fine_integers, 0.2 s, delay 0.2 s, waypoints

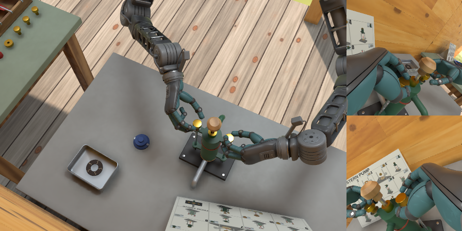R 553 28 230, 25 85 -46, 96 -28 0, 33, tips 15 24 124, 23 71 125, 6 72 125, -10 40 66. L 567 144 233, -41 -79 -46, -88 47 -1, 18, tips 15 -36 121, 23 -63 123, 6 -73 125, -10 -40 63. Base. Camera 984 139 1174, -41 -17 -90, -34 94 -3
55306,2850,23019,-18034,-13495,-11066,3258,1541,2390,12392,2330,7144,12507,615,7152,12538,-1019,4038,6593,56683,14350,23347,10820,-18242,6741,1763,1514,-3574,12111,2328,-6322,12340,606,-7350,12548,-983,-4006,6303,0,0,0

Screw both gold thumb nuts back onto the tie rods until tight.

55680,2726,23062,-15361,-15613,-9426,3583,1537,2113,12418,2335,7231,12515,613,7242,12571,-1018,4043,6636,56884,14396,23187,13845,-16700,8451,3963,1479,-2039,12456,2353,-7439,12549,605,-7185,12501,-987,-4046,6589,-6,-18,-7
